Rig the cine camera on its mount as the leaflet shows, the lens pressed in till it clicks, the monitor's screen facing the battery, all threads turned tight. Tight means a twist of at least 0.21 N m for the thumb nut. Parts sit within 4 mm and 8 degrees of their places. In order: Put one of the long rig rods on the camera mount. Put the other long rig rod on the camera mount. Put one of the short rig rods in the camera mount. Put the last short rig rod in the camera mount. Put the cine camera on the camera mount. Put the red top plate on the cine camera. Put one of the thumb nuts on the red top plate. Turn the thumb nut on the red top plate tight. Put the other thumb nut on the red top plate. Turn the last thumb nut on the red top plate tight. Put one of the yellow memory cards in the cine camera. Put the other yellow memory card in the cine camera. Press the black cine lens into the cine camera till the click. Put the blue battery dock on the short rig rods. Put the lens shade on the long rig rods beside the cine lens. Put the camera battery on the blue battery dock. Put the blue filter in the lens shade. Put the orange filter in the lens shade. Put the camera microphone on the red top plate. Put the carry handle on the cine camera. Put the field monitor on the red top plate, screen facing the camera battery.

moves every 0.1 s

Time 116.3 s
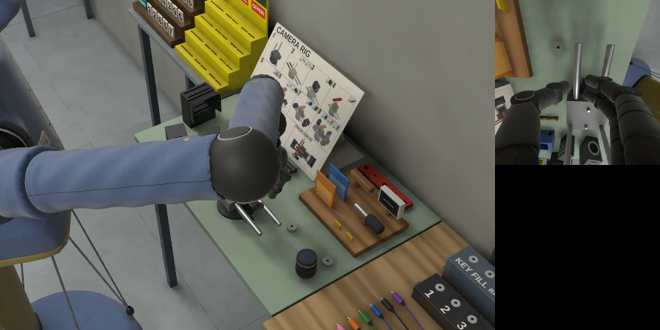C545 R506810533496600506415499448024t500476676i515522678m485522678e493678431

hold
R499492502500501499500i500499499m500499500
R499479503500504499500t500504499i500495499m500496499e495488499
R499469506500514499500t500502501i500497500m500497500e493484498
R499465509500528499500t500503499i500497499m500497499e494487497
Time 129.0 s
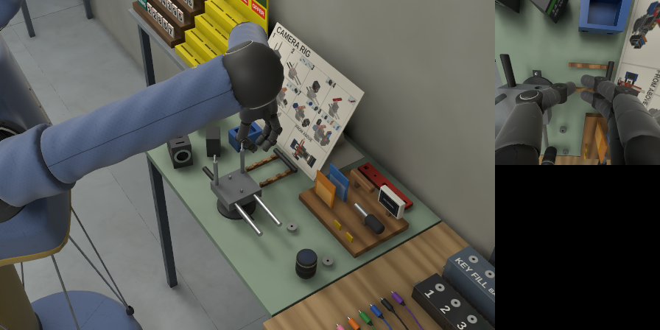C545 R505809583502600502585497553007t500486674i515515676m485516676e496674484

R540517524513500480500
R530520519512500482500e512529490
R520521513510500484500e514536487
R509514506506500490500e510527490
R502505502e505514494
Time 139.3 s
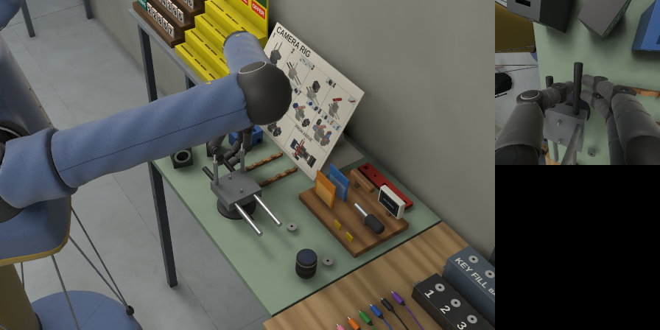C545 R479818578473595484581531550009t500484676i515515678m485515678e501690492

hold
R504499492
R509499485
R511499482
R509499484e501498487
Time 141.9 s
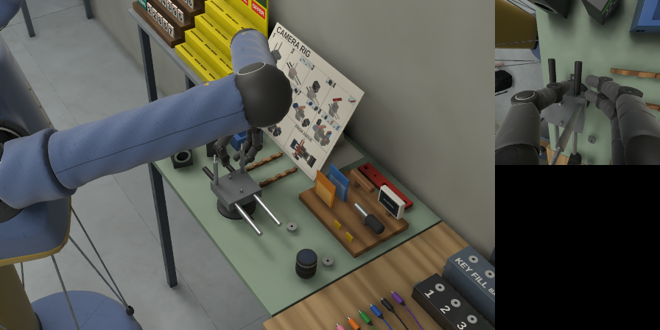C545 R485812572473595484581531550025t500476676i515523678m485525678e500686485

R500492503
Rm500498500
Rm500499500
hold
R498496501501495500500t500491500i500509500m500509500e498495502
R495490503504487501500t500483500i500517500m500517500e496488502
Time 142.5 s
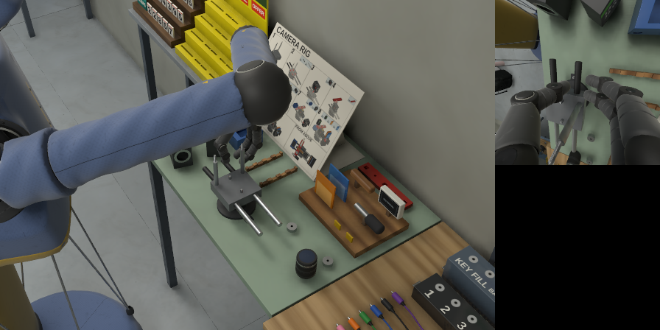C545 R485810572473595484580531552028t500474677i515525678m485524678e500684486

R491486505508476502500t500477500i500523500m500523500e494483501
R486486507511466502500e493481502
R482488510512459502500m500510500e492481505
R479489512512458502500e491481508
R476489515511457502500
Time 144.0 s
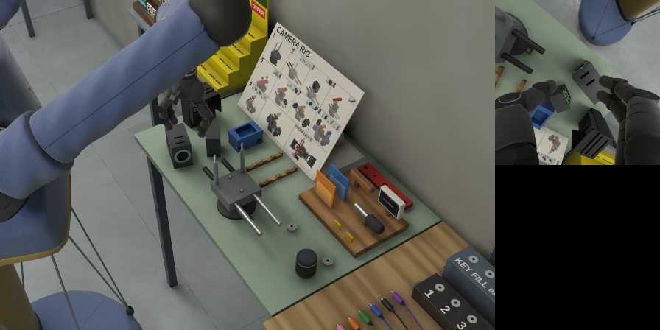C545 R451800594494600496406496534073t500452677i515547678m485547678e481655508

R480505511504456498500e486490520
R485507509503461498500e488493517
R489509506503468498500e492497514
R493508503502479498500
R497504501
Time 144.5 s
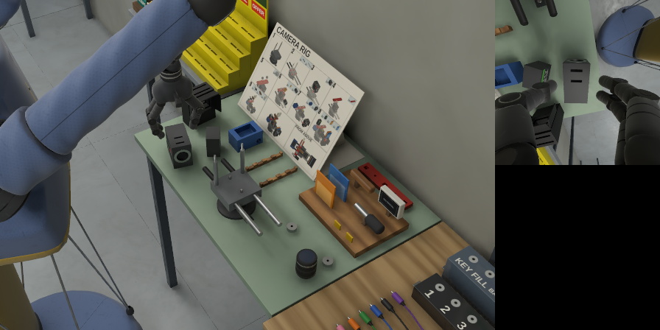C545 R444804598499600500404499472073t500452677i515547678m485547678e475651517

hold
R499499501500500500500
R499499501
hold
R499504501
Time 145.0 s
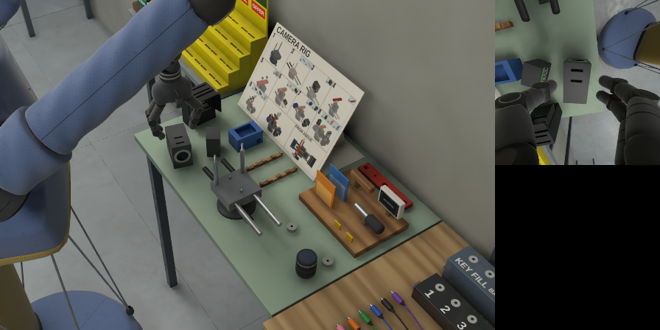C545 R444804598500600500404500470073t500452677i515547678m485547678e475651517

R499513501
R500520502
R500523502
R499521501
R499516501e504511506
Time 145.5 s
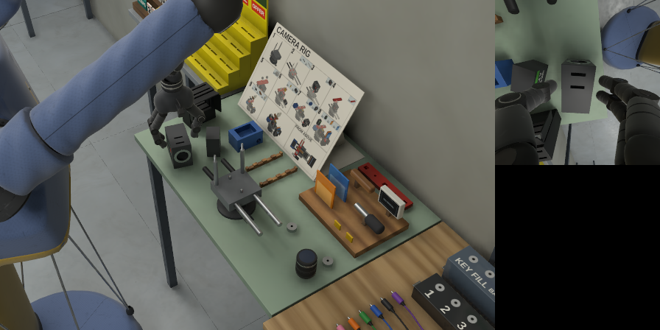C545 R444814598499600500404499471073t500452677i515547678m485547678e478659521

R499509501e502506504
R499503500
R499500500
hold
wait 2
Rt500504500i500496500m500496500
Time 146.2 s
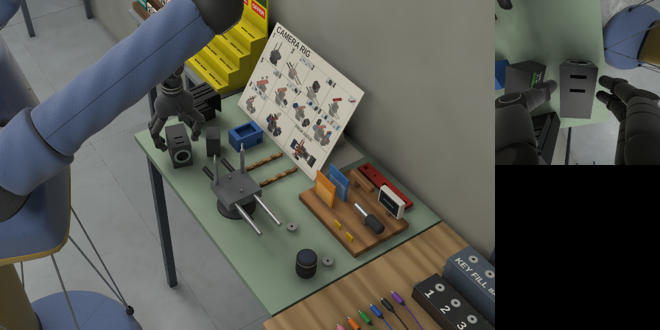C545 R444817599500600500404499471073t500452677i515547678m485547678e478660522

Rt500505500i500495500m500495500
Rt500505500i500495500m500495500
Rt500505500i500495500m500495500
Rt500505500i500495500m500495500
Rt500505500i500495500m500495500
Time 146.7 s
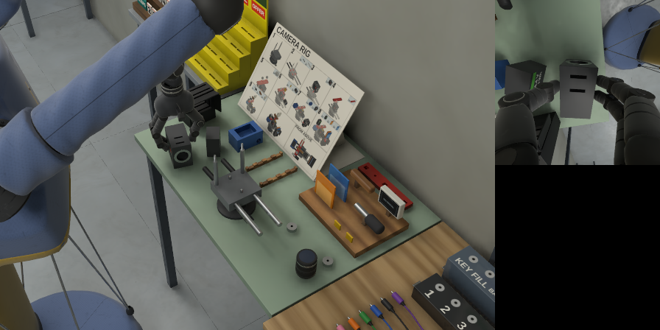C545 R444817599500600500404500471058t500459677i515540678m485540678e478660522

Rt500505500i500495500m500495500
Rt500499500i500495500m500495500
Rt500505499i500497499m500496499
Rt500517496i500489498m500489498
Rt500528492i500482495m500481495
Rt500529490i500479494m500479494
Rt500529490i500477494m500477494
hold
Rt500529491
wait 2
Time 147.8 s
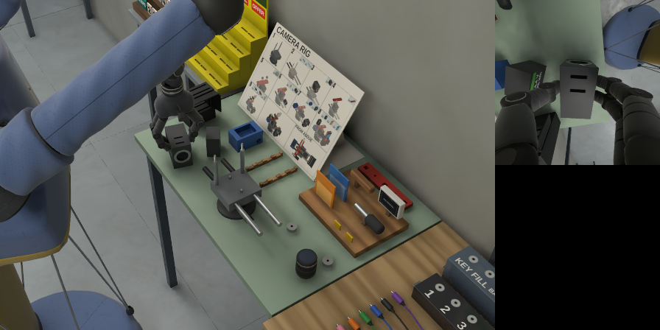C545 R444817599499600500404499471051t500463676i515537678m485537678e478660522

R499487500
R499474499
R503458496500499500500e492472477
R507447491500497500500e490466468
R514444484500496500500e490464459
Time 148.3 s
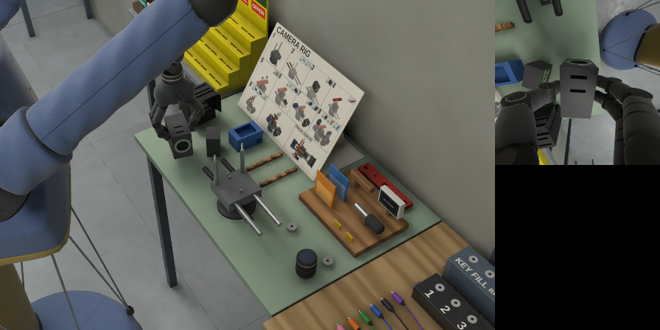C545 R446802597500600500405500469051t500463676i515537678m485537678e475650514

R519446478500496500500e492467453
R523452473500496500500e493471450
R526454470500496501500e492474448
R528458468500496501500e491477449
R531460466500496500500e490480449
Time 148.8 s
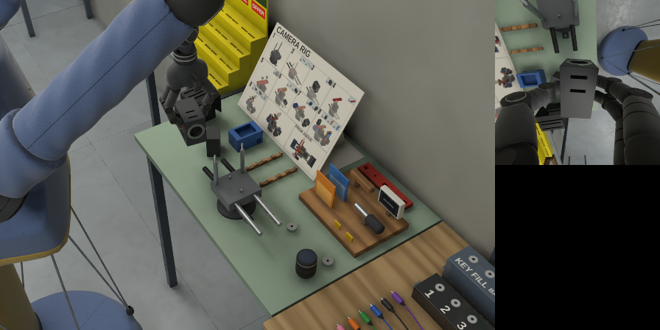C545 R458778582499600500408499462051t500463676i515537678m485537678e470634488

R531464464500496500500e489483450
R532467463499496500500e490486452
R534471461499495500500e490489454
R536475460500495500500e490492455
R536484460500494500500e493497459
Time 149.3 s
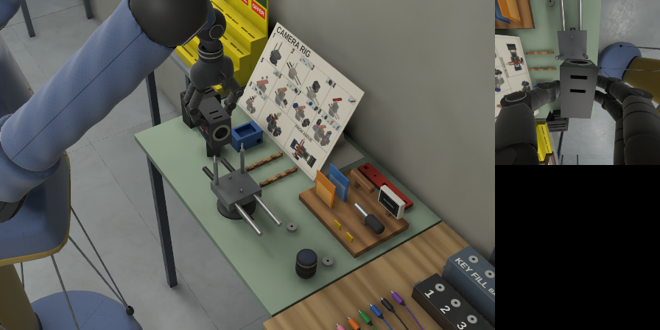C545 R476764562499600500411499454051t500463676i515537678m485537678e465627463

R535494461500494500500e498502466
R527513470499495499500e507510480
R517529482499496499500e515516493
R506537493e519519504
R501536499e519519508
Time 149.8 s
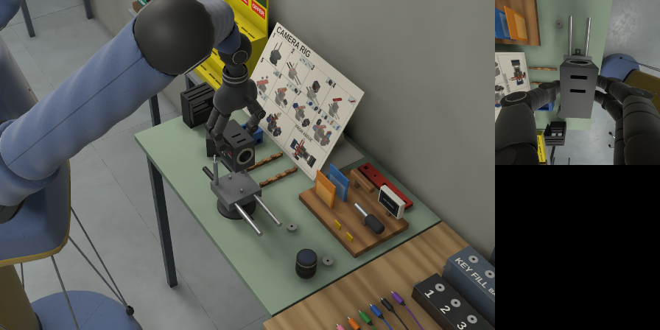C545 R489773548498600500415499447051t500463676i515537678m485537678e469632454

R498533502e518519509
R498533501e518520508
R498531500e518520507
R498527501e516518506
R498515501501499500500e509512503
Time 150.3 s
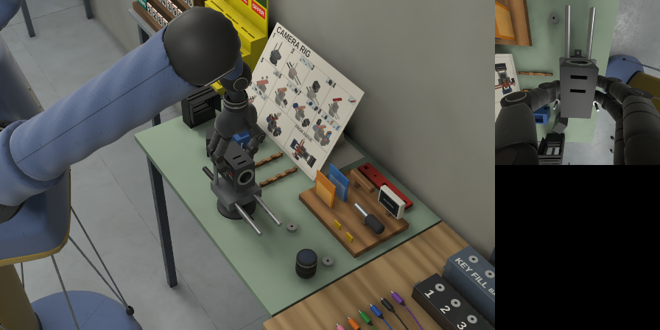C545 R488791548499600499415499447051t500463676i515537678m485537678e477641459

R498504501e504506500
Re501502498
hold
hold
R499500501501501501500
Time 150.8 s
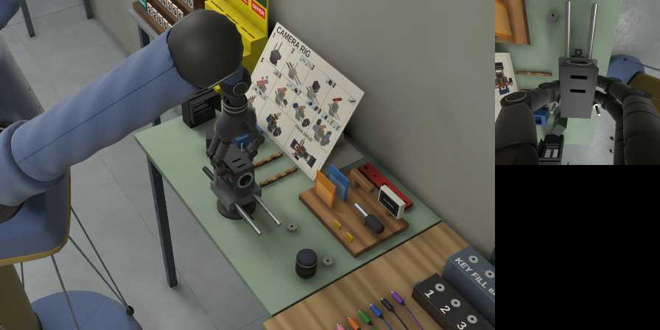C545 R488793548499600500416499446051t500463676i515537678m485537678e478642459

R499503501502501501500
R499505500
R499504500501500500500
hold
hold
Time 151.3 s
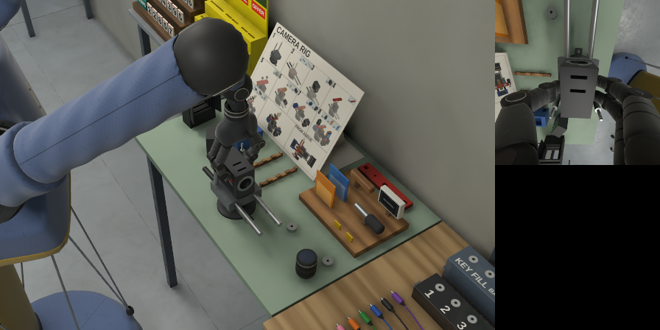C545 R488796548498600502415499447051t500463676i515537678m485537678e480645458

hold
R499501501t500522494i500483496m500482496
R499503501t500507499i500494499m500494499
R499502501t500499500i500501500m500501500
R499497501t500498500i500502500m500502500
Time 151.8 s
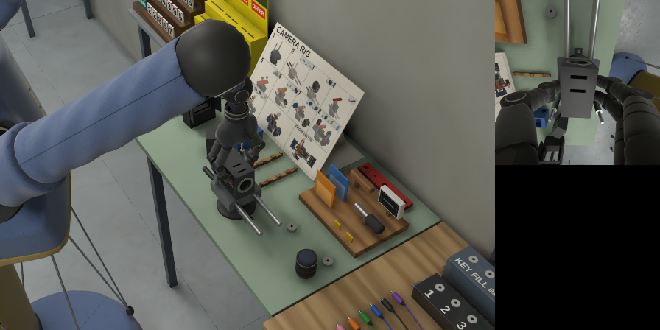C545 R488797548498600502415499447055t500461677i515539678m485539678e481646458

R498491501t500497500i500503500m500503500
R498484500t500497500i500504500m500504500e493492495
R499481500t500492500i500508500m500507500e491490494
R499482501i500506500e493492494
R499488501t500495500e496496496
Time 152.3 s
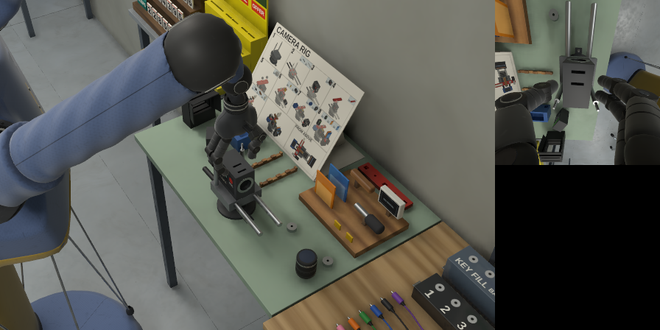C545 R488789548498600502415500447070t500453677i515546678m485545678e477642456

hold
hold
hold
Rm500501500
Rt500489501i500511501m500512500
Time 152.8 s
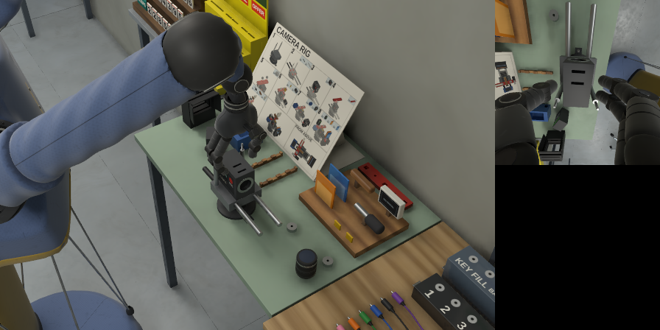C545 R488789548498600502415499447072t500452677i515547678m485547678e477641456

Rt500465499i500532499m500536498
Rt500443488i500554491m500551492
Rt500443479i500554484m500556483
Ri500537485m500540483
Rt500483489i500522488m500522488
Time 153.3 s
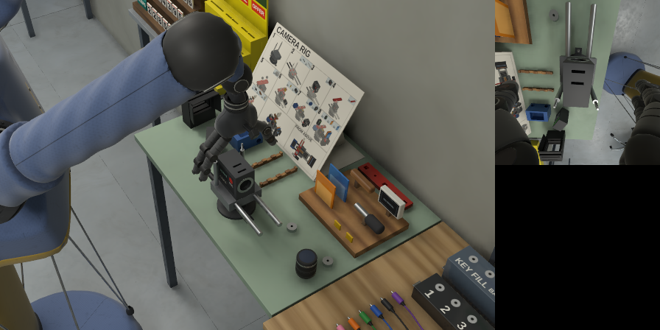C545 R488789548498600502415499447152t500389662i515610665m485614663e477641456

hold
hold
hold
R510494494
R523488486500501500500e504509476
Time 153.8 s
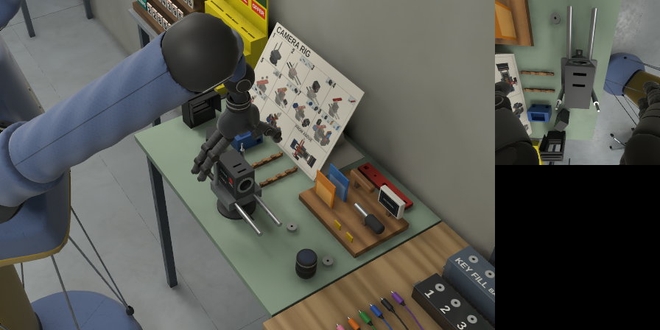C545 R491788547498600502415499447152t500381657i515617661m485618660e476641455

R538484481500508500500e508517468
R549484481500516500500e507516473
R556486486500524499500e505511486
R558488492500529499500e508513494
R559492498500530498500e518527495
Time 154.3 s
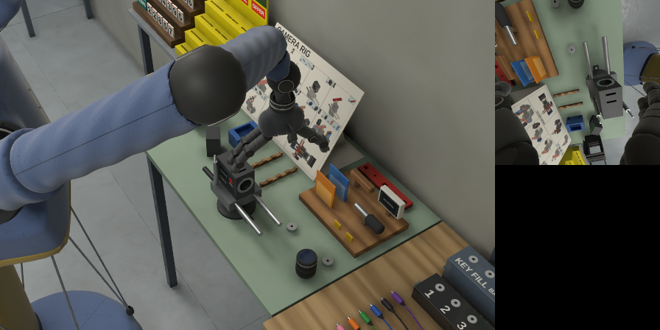C545 R519781539498600503402499481152t500381657i515617661m485618660e479648444

R560496500500530498500e521531502
R560500503500529499500e518525512
R560501507500530499500e517521521
R558505511500529498500e518523526
R558508514501529498500e519526530
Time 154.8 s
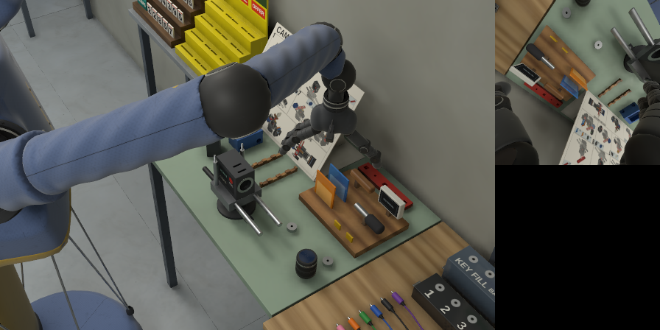C545 R550783541500600503406499533152t500381657i515617661m485618660e489660450

R557513516501529498500e519530533
R557516517501530498500e519533537
R553521519501530498500e519537540
R550525522501529498500e518541543
R545530524501525498500e517545546
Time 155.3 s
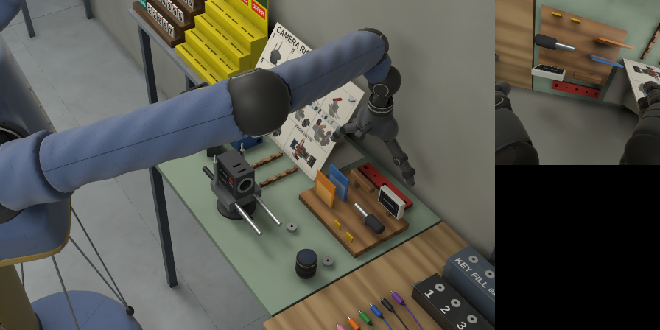C545 R579794549502600504436498577152t500381657i515617661m485618660e498677469

R541535525501519498500e514547548
R534542526501511498500e511548549
R526546526e508548549
R517544523e505544539
R508539519
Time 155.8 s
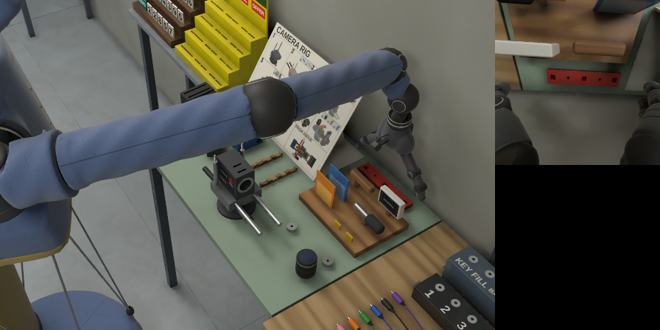C545 R594816560503600504447498585152t500381657i515617661m485618660e503699492

R502533515e503536519
R499529512e503536514
R498518508e501524512
Re500512508
R498498501
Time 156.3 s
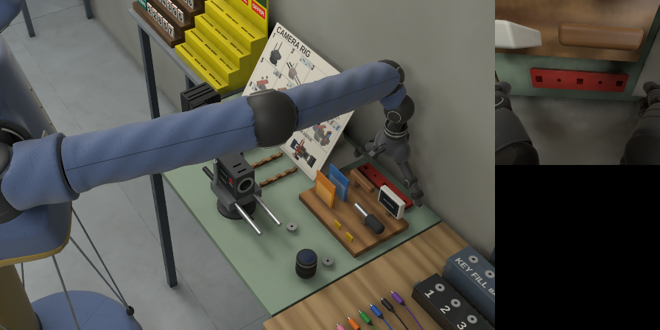C545 R594826564504600504447499585152t500381657i515617661m485618660e504710497

hold
R498501500
R497506502
R496513504
R496515504
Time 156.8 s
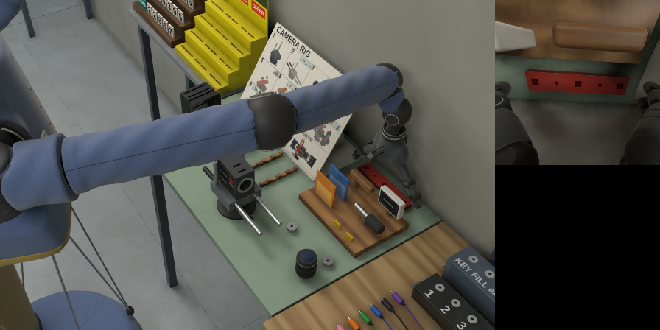C545 R593830565504600504447498585152t500381657i515617661m485618660e504712497

R497514502
R498510501
R498509501
hold
R498501500
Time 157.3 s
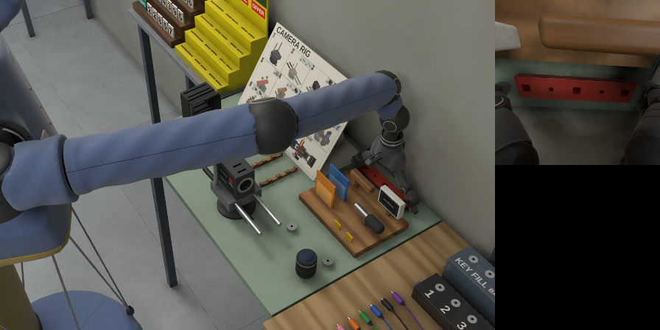C545 R593835566504600504447499585152t500381657i515617661m485618660e504716498

hold
hold
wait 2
Rt500505505i500494503m500494503
hold
Rt500505505i500494503
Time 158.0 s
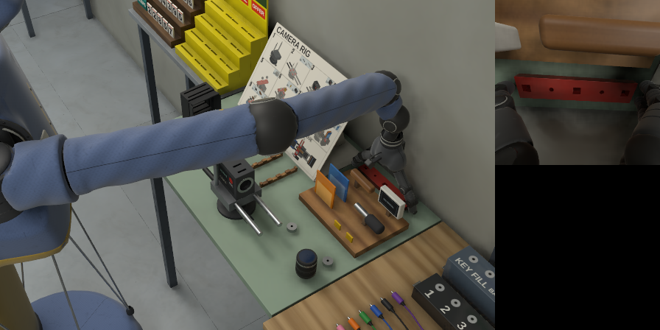C545 R593835565504600504447499585152t500386661i515612663m485613663e504716497

Rt500506505i500495504m500495503
Rt500507505i500495504m500495503
Rt500507505i500495504m500496503
Rt500501501i500494504m500495504
R498499501i500499500
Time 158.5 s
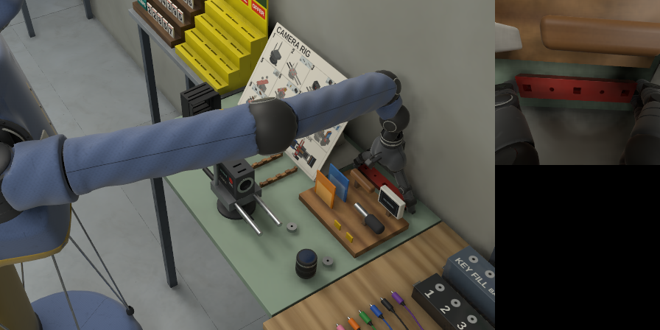C545 R593835565504600504447499585152t500390665i515607667m485607667e504715497

Rm500495504
Rt500503502i500499500m500499500
Rt500508505i500495503m500496502
Rt500514507i500491505m500493503
Rt500516508i500488506m500489505
Rt500515508
Ri500488506
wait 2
R498499500
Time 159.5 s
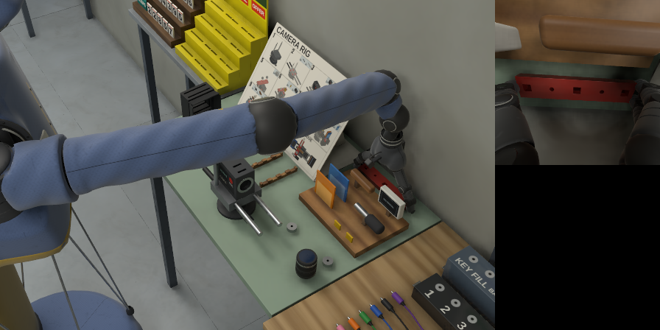C545 R593835565504600504447499585152t500392666i515606668m485605668e504715498

R498497500
R499495500
R499493501
R499490501
R498488500
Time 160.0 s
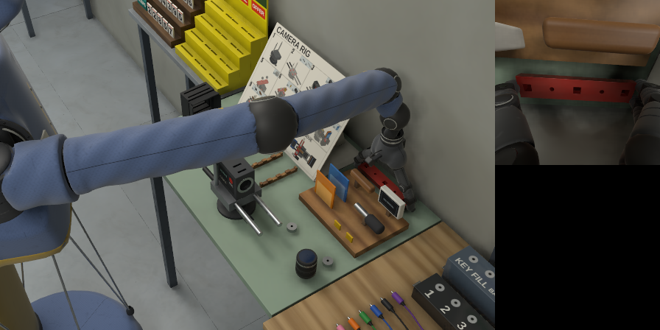C545 R593833565504600504447499585152t500392666i515605668m485605668e504714497

R498490500
hold
hold
hold
R499487498
R498475496
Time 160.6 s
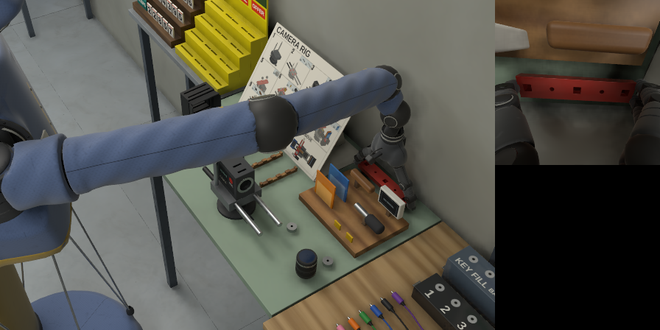C545 R593831565504600504447499585152t500392666i515606668m485605668e504712496

R497467494
R495466493
R492462491e498477492
R487459490e497472486
R481456489t500513507i500487507e497471481
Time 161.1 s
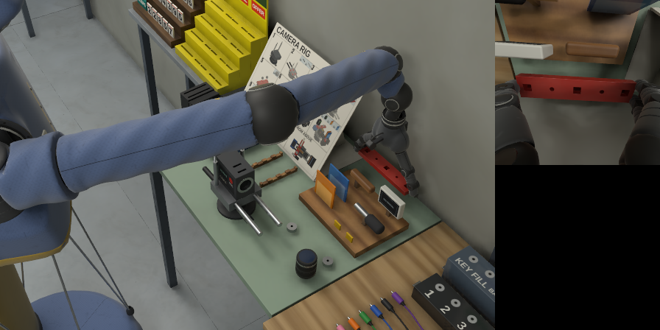C545 R590812561505600505447499585152t500392666i515606668m485605668e503698488

R475456488e496472475
R469458488500496501500e494469472
R465461487499491501500e493471472
R462464489499485501500e492472473
R459468490499480501500e490472473
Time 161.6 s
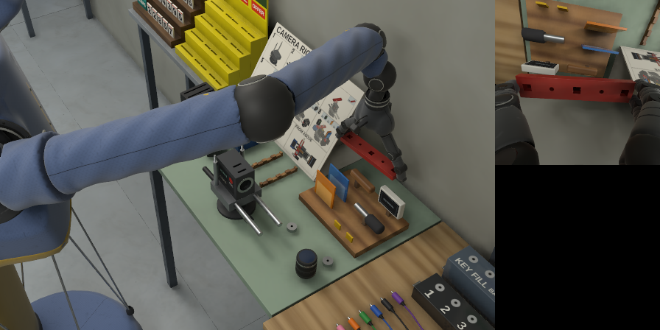C545 R575792555504600505437499578152t500392666i515605669m485605668e500681470

R455471490499478501500
R453475491498478501500
R452478492499478502500
R451481493499478502500e489480479
R449484494499478502500e488481480
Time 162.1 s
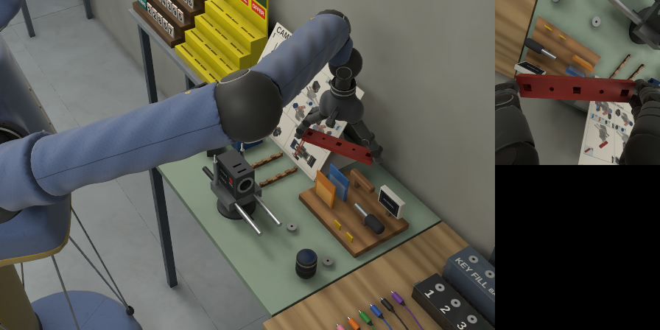C545 R551780550502600505412500548152t500392666i515605669m485605668e493667455

R449485495499478501500e489483482
R448488497499477501500e490486483
R448490498500477501500e491488485
R446494499500477502500e492490487
R446496499500477502500e493491489
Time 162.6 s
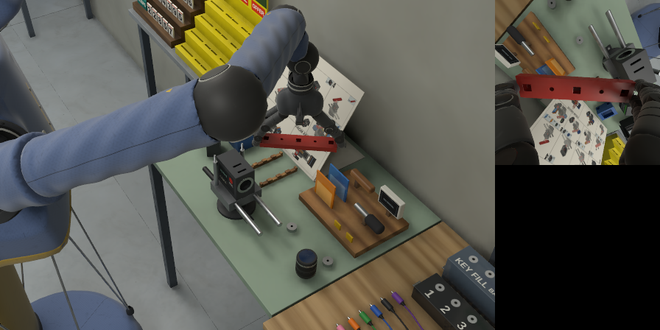C545 R525775548500600505400500509152t500392666i515605669m485605668e487658446

R446499502500476501500e494493493
R447501504500475501500e496495496
R448505507500474501500e498497501
R448508509500474502500e500498505
R451513513500476502500e503501511
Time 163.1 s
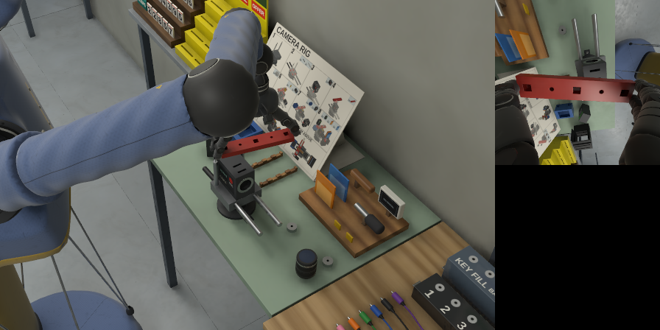C545 R498777550498600504406500465152t500392666i515605669m485605668e484654445

R456515516500479501500e505503516
R466515517501487501500t500513507i500488506m500489506e507507517
R476513515501495501500
R487507508500499501500
hold
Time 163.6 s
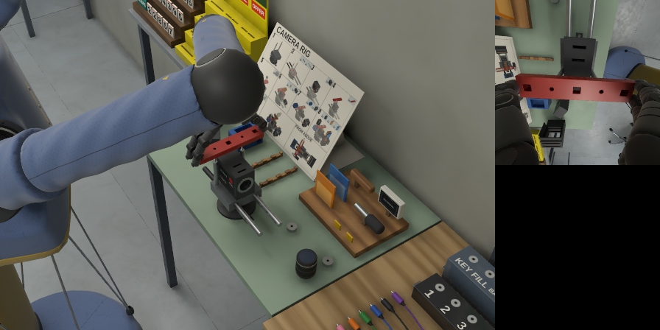C545 R482785557496600504416499446152t500392666i515605669m485605669e487656453

R499498501
hold
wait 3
R499498501
hold
hold
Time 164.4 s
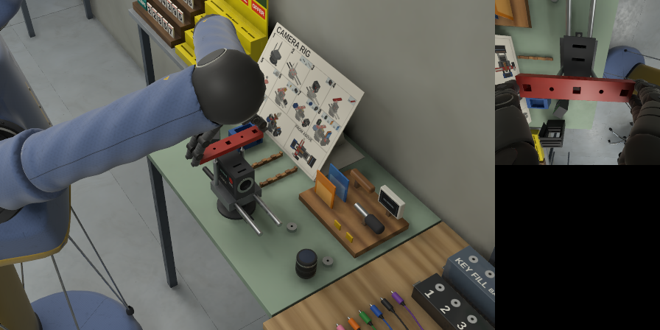C545 R482784557496600504416499446152t500392666i515605669m485605669e487656453

R500502501
R500506501
R499508500
R499506500
R498503500
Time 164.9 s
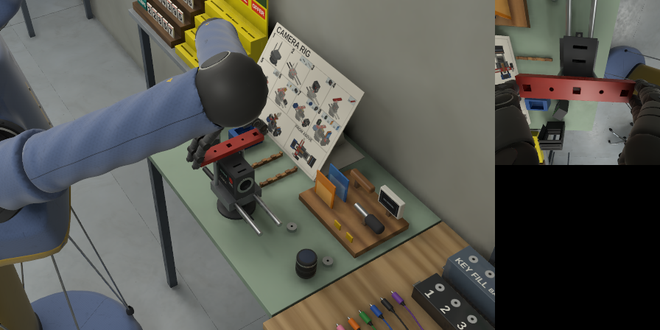C545 R483787557495600504416498446152t500391666i515605669m485605669e488658453

hold
Rt500514507i500489505m500490504
hold
R499499501
R499503501
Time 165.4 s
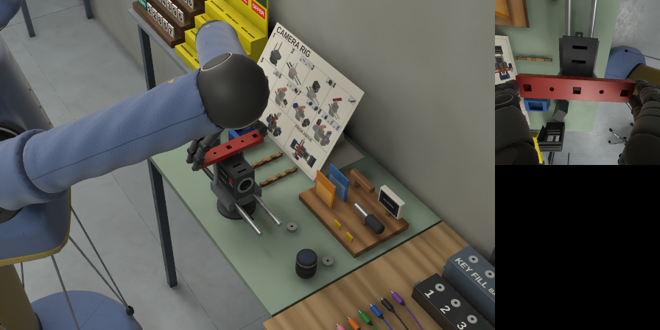C545 R483789557496600504416499446152t500392666i515605668m485605668e488658453

R499508501
R499509501
R498507502
R498503502
hold
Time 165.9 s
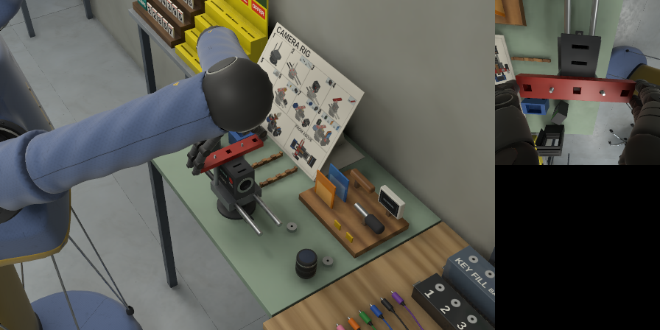C545 R483793557496600504416499446152t500392666i515606668m485605668e490661455

hold
Rt500510505i500491504m500492504
Rt500503502i500497502m500497502
R499499501t500499499i500501499m500501499
Rt500498498i500502498m500502498
Rt500497497i500503497m500503497
Rt500496497i500504497m500505497
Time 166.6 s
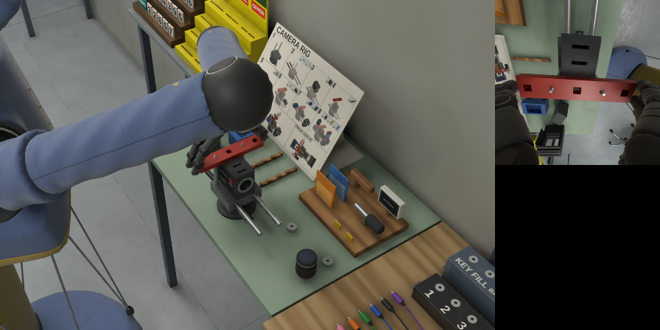C545 R483793557496600504416499446152t500390664i515608666m485607666e490661455

Rt500492493i500511494m500510495
Rm500509495
Rm500506496
Rt500498498
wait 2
R499497500
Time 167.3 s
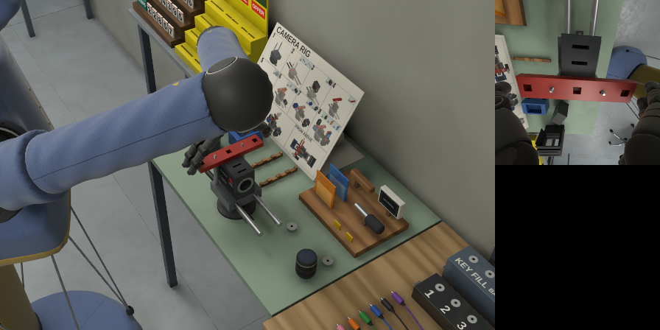C545 R483793557496600504416499446152t500382657i515618660m485617661e490661455

R499489500
R498480501e493489495
R498475501e491486495
R498477501e492487496
R499485501e495493497
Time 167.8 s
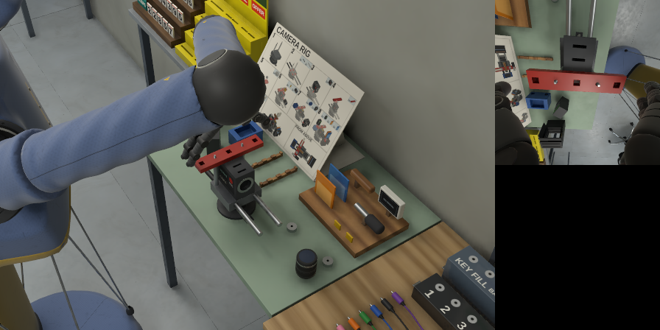C545 R482784557496600504416499446152t500382657i515618660m485617661e486656453

Re499499499
hold
hold
hold
hold
R498498500
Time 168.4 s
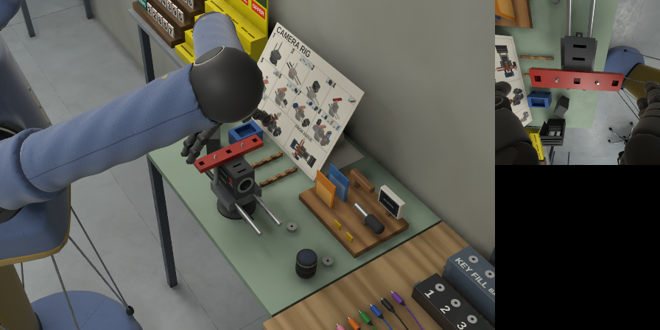C545 R483783557496600504416499446152t500382657i515618660m485617661e486655453

hold
hold
hold
R498489501
R498481501
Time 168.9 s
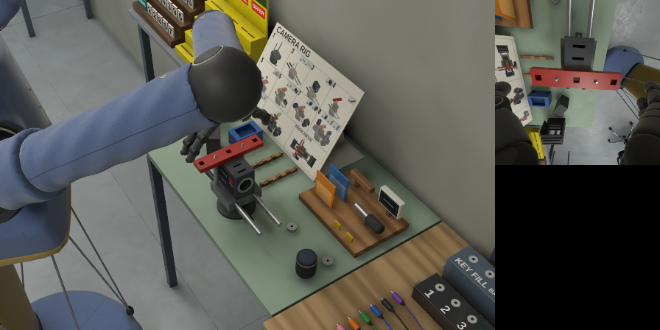C545 R482780557496600504416499446152t500382657i515618660m485617661e485654452

R498484500
R499493500
hold
hold
hold
